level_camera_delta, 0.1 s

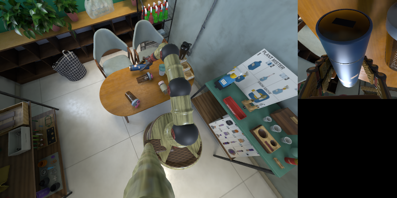R -94 958 767, -64 76 10, 12 23 -97, 64. Camera 1058, 0 93 36, 100 0 0

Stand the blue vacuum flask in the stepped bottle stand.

R522479505509496491491
